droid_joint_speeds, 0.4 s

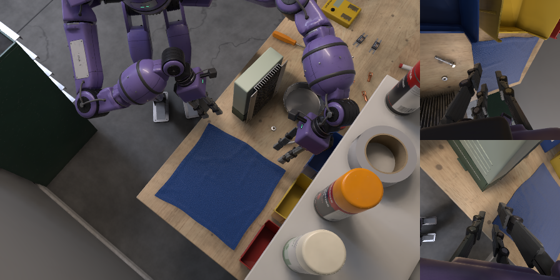R joints 87 23 -48 118 -130 99 9, 476 187 968, 29 40 -87, 96 -16 24, 23. L joints 131 80 -121 55 -28 76 -132, 696 394 1044, 13 -47 -87, 84 -41 35, 26. Torso joints 407. Camera 991 150 2139, -32 1 -95, 13 99 -3

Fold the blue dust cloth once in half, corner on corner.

[0.43, 0.06, -0.22, -0.44, 0.50, 0.04, 0.58, 0.80, 0.08, -0.19, -0.15, 0.06, -0.35, -0.09, 0.06, 0.79, 0.003]
